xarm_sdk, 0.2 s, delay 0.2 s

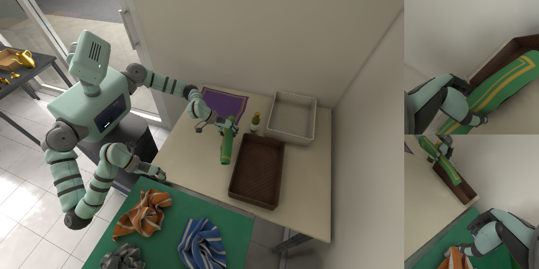R 517 -151 132, 14 3 -99, 97 21 14, 31, tips 13 17 104, 17 61 106, 3 61 105. L 691 183 122, 30 9 -95, -91 -27 -31, 40, tips 12 -8 105, 18 -60 106, 4 -61 105. Base. Camera 871 -336 838, -33 51 -79, 88 47 -7
right.set_servo_cartesian([517.1, -150.5, 131.9, 172.1, 0.1, 102.3])
right.set_gripper_position(325)
right.move_thumb(12.8, 17.4, 104.3)
right.move_index(17.4, 60.9, 105.6)
right.move_middle(3.1, 60.8, 105.2)
left.set_servo_cartesian([691.3, 182.9, 121.8, -162.0, 0.1, -73.4])
left.set_gripper_position(417)
left.move_thumb(12.4, -8.2, 104.8)
left.move_index(18.4, -60.1, 105.9)
left.move_middle(3.8, -60.5, 105.4)
base.move(0.0, 0.0, 0.0)

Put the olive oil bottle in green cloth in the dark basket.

right.set_servo_cartesian([516.5, -151.3, 132.2, 172.0, 0.1, 102.3])
right.set_gripper_position(327)
right.move_thumb(12.8, 17.0, 104.3)
right.move_index(17.3, 61.0, 105.6)
right.move_middle(2.9, 60.1, 105.2)
left.set_servo_cartesian([690.6, 182.2, 123.2, -162.0, 0.1, -73.5])
left.set_gripper_position(264)
left.move_thumb(14.6, -31.8, 100.8)
left.move_index(17.2, -44.9, 101.8)
left.move_middle(3.9, -51.9, 102.7)
base.move(10.6, 9.5, -1.6)
